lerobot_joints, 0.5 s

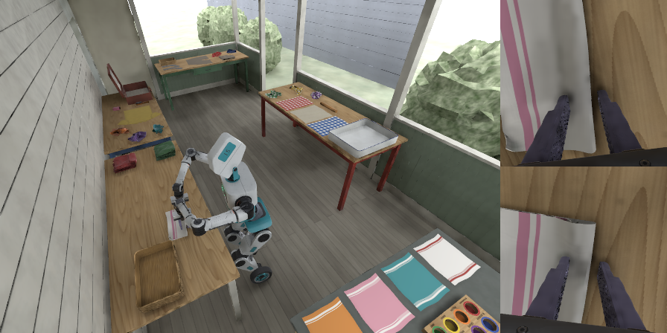R joints 107 37 -118 102 -85 67 -31, 480 -173 18, 9 1 -100, -99 -6 -9, 38. L joints 93 9 -99 84 88 -81 -11, 477 -12 19, 9 0 -100, -99 -6 -9, 38. Torso joints 284. Base. Camera 295 1222 1506, -21 -74 -64, -95 32 -5
{"right_j1.pos": 106.6, "right_j2.pos": 36.7, "right_j3.pos": -117.8, "right_j4.pos": 102.5, "right_j5.pos": -85.0, "right_j6.pos": 67.5, "right_j7.pos": -30.8, "right_grip.pos": 30, "left_j1.pos": 92.5, "left_j2.pos": 8.7, "left_j3.pos": -99.1, "left_j4.pos": 84.2, "left_j5.pos": 88.5, "left_j6.pos": -80.5, "left_j7.pos": -10.8, "left_grip.pos": 30, "t1.pos": 284.3, "forward.pos": 0.0, "left.pos": 0.0, "turn_left.pos": 0.0}

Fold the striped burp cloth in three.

{"right_j1.pos": 106.0, "right_j2.pos": 36.5, "right_j3.pos": -117.9, "right_j4.pos": 101.9, "right_j5.pos": -85.3, "right_j6.pos": 67.1, "right_j7.pos": -31.0, "right_grip.pos": 25, "left_j1.pos": 91.9, "left_j2.pos": 8.5, "left_j3.pos": -99.4, "left_j4.pos": 83.6, "left_j5.pos": 88.1, "left_j6.pos": -80.1, "left_j7.pos": -11.1, "left_grip.pos": 25, "t1.pos": 284.1, "forward.pos": 0.0, "left.pos": 0.0, "turn_left.pos": 0.0}
